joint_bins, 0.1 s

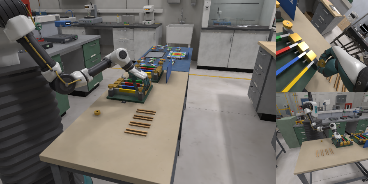R joints 17 9 89 -16 -78 42, 516 -354 930, 0 0 -100, 74 -68 0, 22, tips 14 29 124, 22 65 126, 4 67 125, -12 59 122, -28 61 109. Torso joints 459. Base. Camera -177 -1062 1381, 62 66 -43, 72 -69 -1

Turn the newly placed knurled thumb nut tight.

130 125 124 119 124 140 20 128 128 128 128 128 128 128 128 128 128 128 128 128 128 128 128 128 128 128
